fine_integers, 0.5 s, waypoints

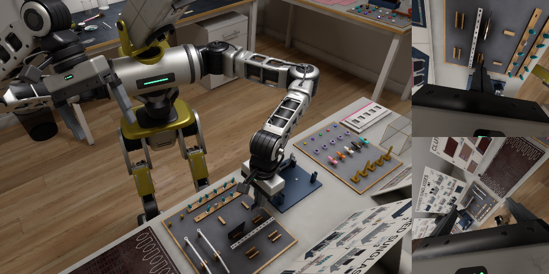R 431 -152 433, 40 19 -90, -36 -87 -34, 110. L 485 178 100, 0 0 -100, -96 -28 0, 1. Base. Camera 935 -95 799, -72 21 -66, 32 94 -5
43081,-15199,43283,-27464,6223,-5209,11000,48472,17826,10036,25155,-18802,66,99,0,0,0

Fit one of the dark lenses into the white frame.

43051,-15209,43315,-27464,6224,-5211,11000,45943,20687,14036,25160,-18786,40,28,-10,0,1
